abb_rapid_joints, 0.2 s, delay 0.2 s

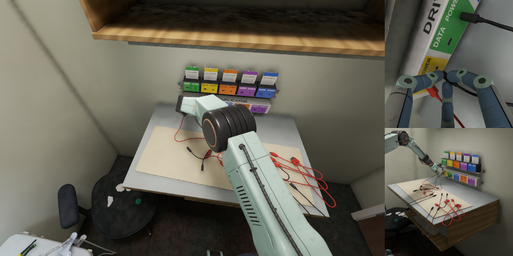R joints -29 63 59 115 -29 86, 739 310 911, 71 -7 -70, -70 5 -71, 10, tips 0 -19 146, 11 -1 143, -8 2 143. Torso joints 306. Base. Head 8 50. Camera 46 221 1555, 64 9 -77, 14 -99 0
MoveAbsJ [-29.5,62.8,58.7,114.7,-29.0,85.6], vmax, fine, tool0;
g_MoveTo 9.6;
Set_thumb [0.0,-18.8,146.4];
Set_index [11.0,-0.9,142.9];
Set_middle [-8.4,1.7,142.7];
Set_torso [306.2];
Set_base [0.0,0.0,0.0];
Set_head [8.1,49.9];

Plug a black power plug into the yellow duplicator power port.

MoveAbsJ [-29.4,65.8,49.6,129.4,-35.5,73.4], vmax, fine, tool0;
g_MoveTo 10.0;
Set_thumb [0.0,-18.7,146.4];
Set_index [-9.0,-2.6,131.6];
Set_middle [10.5,-3.1,130.9];
Set_base [0.1,0.0,0.0];
